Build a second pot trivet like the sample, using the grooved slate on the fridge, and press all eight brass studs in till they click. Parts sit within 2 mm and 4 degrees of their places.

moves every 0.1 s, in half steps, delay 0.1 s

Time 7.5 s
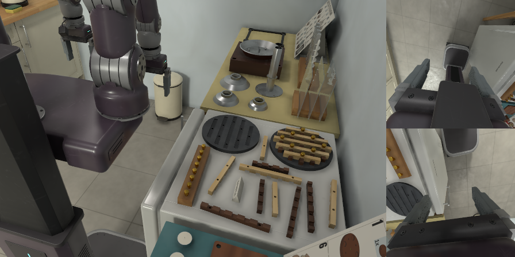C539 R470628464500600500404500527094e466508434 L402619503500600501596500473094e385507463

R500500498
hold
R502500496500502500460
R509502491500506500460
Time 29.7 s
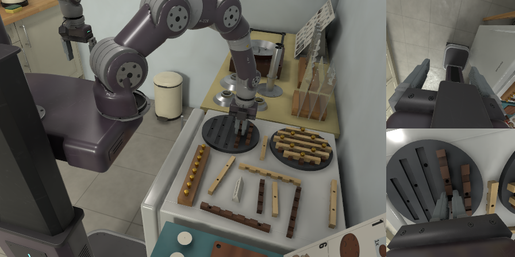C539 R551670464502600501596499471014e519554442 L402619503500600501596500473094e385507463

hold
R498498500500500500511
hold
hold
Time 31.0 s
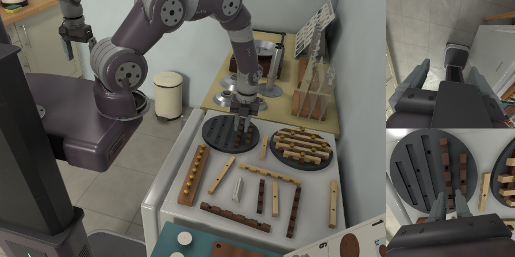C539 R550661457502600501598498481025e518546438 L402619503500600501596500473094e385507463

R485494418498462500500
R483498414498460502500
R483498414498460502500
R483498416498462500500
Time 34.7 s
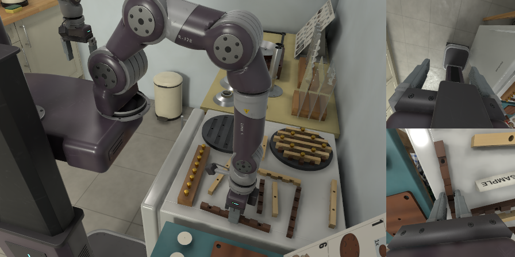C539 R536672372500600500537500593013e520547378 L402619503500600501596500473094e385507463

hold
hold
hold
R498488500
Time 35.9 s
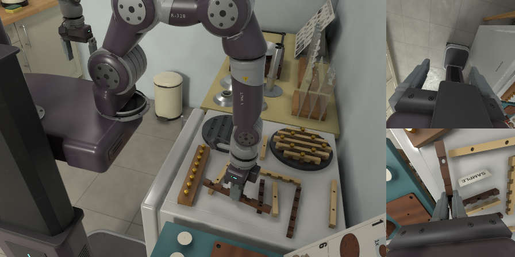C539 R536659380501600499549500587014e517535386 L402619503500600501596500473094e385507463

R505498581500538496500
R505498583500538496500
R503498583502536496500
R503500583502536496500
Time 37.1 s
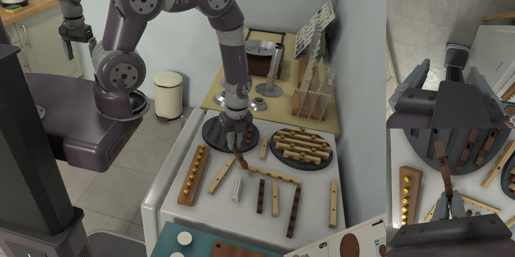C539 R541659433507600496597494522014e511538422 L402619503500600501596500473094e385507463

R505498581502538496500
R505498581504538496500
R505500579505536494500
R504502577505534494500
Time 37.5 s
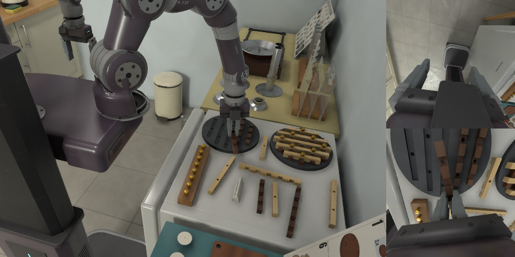C539 R542659450509600496600491496014e508541432 L402619503500600501596500473094e385507463

R504504573502534496500
R504510559502528496500
R501518542502520496500
R500520522502510498500
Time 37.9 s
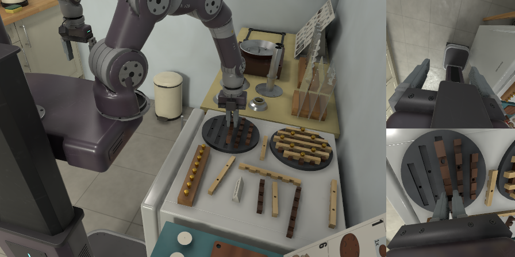C539 R543661464510599495596488474014e506546440 L402619503500600501596500473094e385507463

R499516508
R498508500
hold
hold
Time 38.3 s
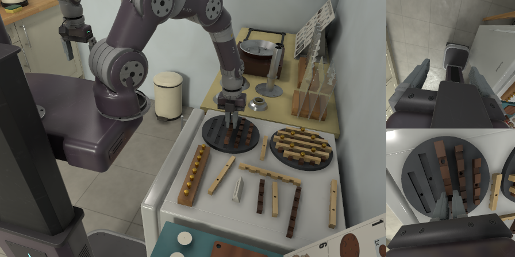C539 R543664466511599495595488471014e507550442 L402619503500600501596500473094e385507463

hold
R498506500
R498514500
R498518500
R498516498
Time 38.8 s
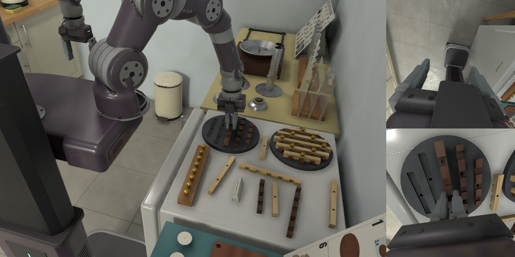C539 R543666466510599495595488471014e507551443 L402619503500600501596500473094e385507463

R496512498
R496508500
R494502501502500500500
R494502499
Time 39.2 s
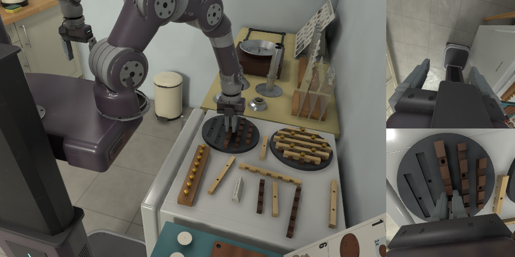C539 R543668466511599495595488471014e508553443 L402619503500600501596500473094e385507463

R496500500502500502500
R498500502503500506500
R500500502503500506500
R500500504504500504500
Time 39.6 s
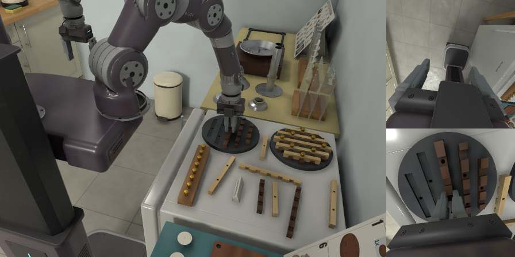C539 R542669466508600496595491471014e508554443 L402619503500600501596500473094e385507463

R499500506504500504500
R500500504504500504500
R500500502504500504500
R500502500504500502500
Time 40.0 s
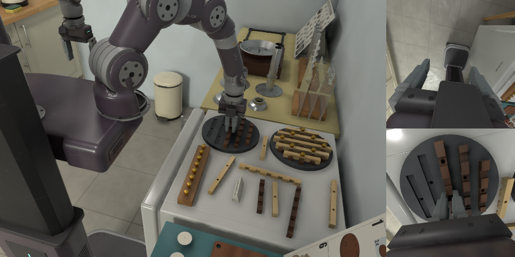C539 R543669467504600498595496471014e510555443 L402619503500600501596500473094e385507463

R500502500504500502500
R498500500504500502500
hold
hold
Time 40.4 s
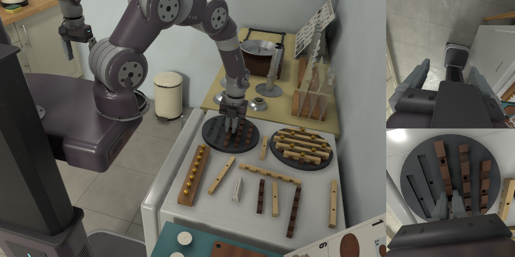C539 R543670467501600500596499471014e511555442 L402619503500600501596500473094e385507463

hold
R498498500500500500500
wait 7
R498498500500500500511
hold
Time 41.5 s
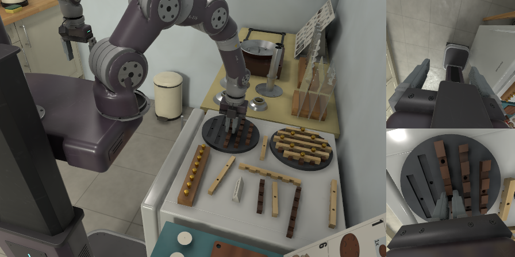C539 R543670467501600500596499471014e511555442 L402619503500600501596500473094e385507463

hold
hold
R498494498
R498486498
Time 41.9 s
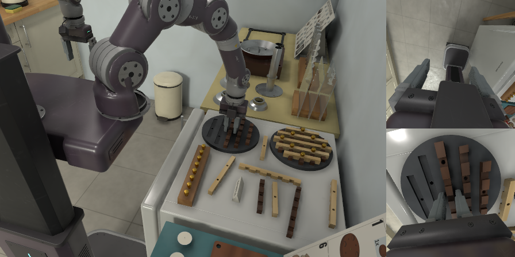C539 R543670467501600500596499471025e511555442 L402619503500600501596500473094e385507463

R500476496
R504464484
R512458467502502500500
R520466444
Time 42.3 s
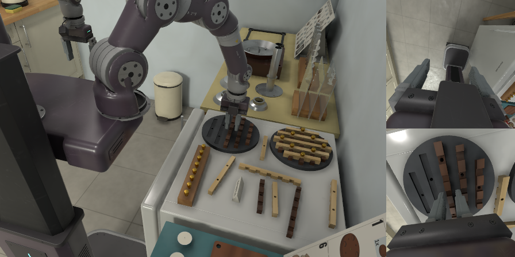C539 R543666466501600500596499471025e511552441 L402619503500600501596500473094e385507463

R529478423500502500500
R534490407498504500500
R539496400
R540498396500504500500
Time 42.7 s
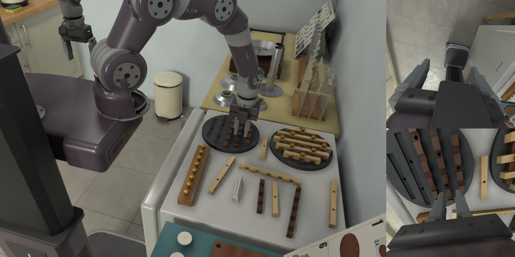C539 R550661449501600501595499468025e514546431 L402619503500600501596500473094e385507463

R540498396
R540498396498504500500
R539498398498504500500
R539498398498504500500
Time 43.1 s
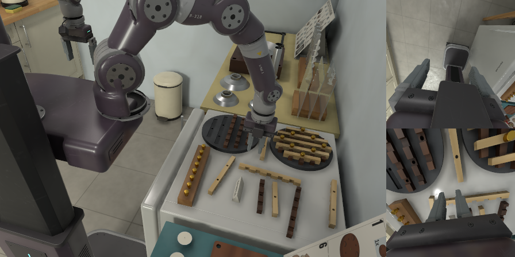C539 R559661428501600501594500466025e520546419 L402619503500600501596500473094e385507463

R540500396498504500500
R542498396
R540498396498504500500
R542498396
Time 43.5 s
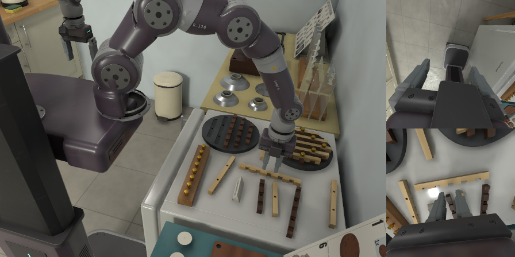C539 R568661406500600501593500464025e524548406 L402619503500600501596500473094e385507463

R541500398498504498500
R539502402
R534508409498504500500
R526518428
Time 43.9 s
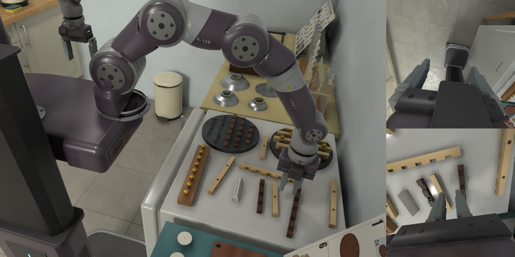C539 R576661386500600501592500461025e528553393 L402619503500600501596500473094e385507463

R517528452
R509528477
R503522492
hold
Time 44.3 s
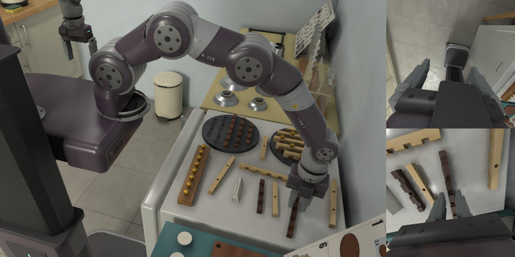C539 R580666377500600500592500460025e530561387 L402619503500600501596500473094e385507463

R498502500
hold
hold
R498502500
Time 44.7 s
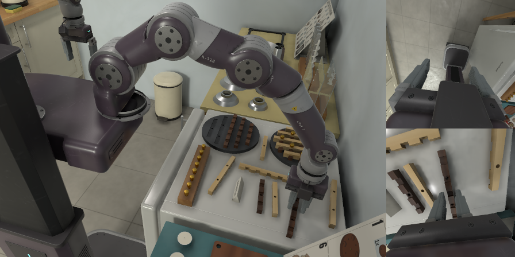C539 R580668377500600500592500460025e531562387 L402619503500600501596500473094e385507463

R498508502
R498514502502502500500
R498516502
R498512500
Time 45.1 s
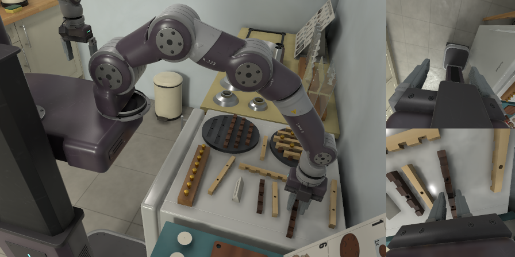C539 R580670378500600501591500459025e531564387 L402619503500600501596500473094e385507463

R498508500
hold
R498500500
R498498500500500498476
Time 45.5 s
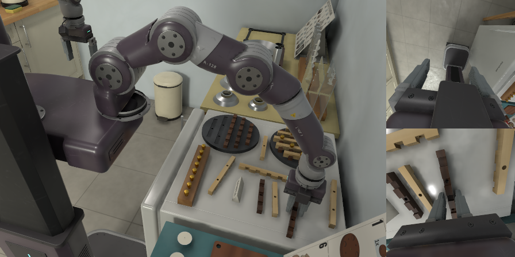C539 R580672378500600501591500459025e531566387 L402619503500600501596500473094e385507463

hold
R498498498
hold
hold
hold
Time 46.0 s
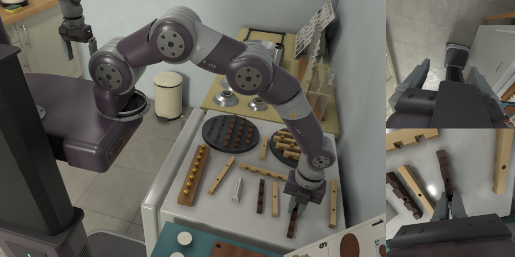C539 R580672377501600501591500459014e531565387 L402619503500600501596500473094e385507463

R498488500
R498474502
R495454506
R491444511
R483446530500498500500
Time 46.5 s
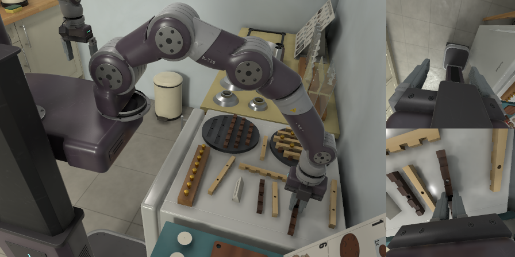C539 R580667378501600501591499459014e530561387 L402619503500600501596500473094e385507463

R472458551498498500500
R462476572498496500500
R454490588500496498500
R451498595500496498500
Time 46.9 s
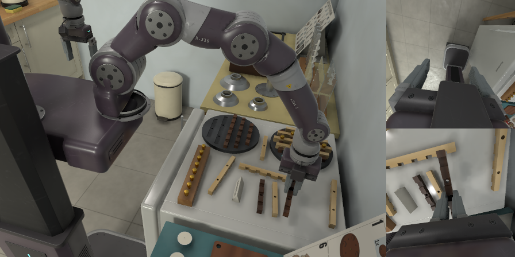C539 R575659388502600499592498461014e527551394 L402619503500600501596500473094e385507463

R449498595500498498500
R449498595500496498500e474482557
R449498595500496498500e471484559
R449498595498496498500e473486559
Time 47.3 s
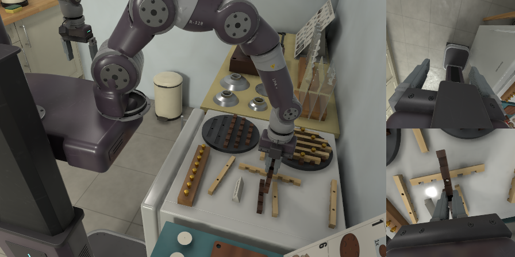C539 R565659407504600499593496463014e522545405 L402619503500600501596500473094e385507463

R449498595e473488561
R449500597500496498500e471492559
R449500597500496496500e469496559
R451498595500496496500
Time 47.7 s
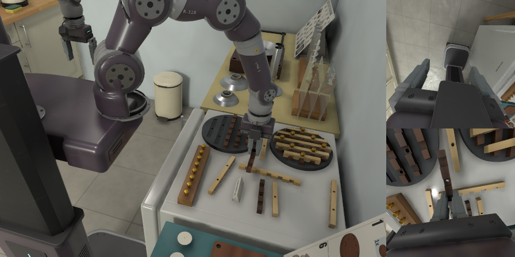C539 R556659425505600497594494465014e516543418 L402619503500600501596500473094e385507463

R449498595500496498500
R449498595500496498500
R449498595500496498500
R452500593500498498500
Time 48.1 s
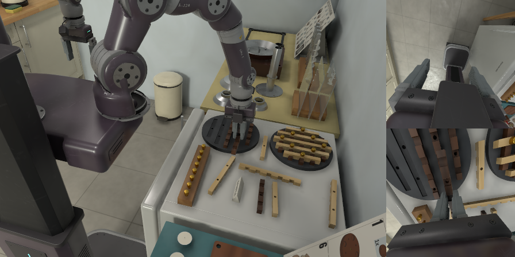C539 R545659447509600497594491469014e509542430 L402619503500600501596500473094e385507463

R454504588500498498500
R462512570500498498500
R472518551
R485520529502498500500
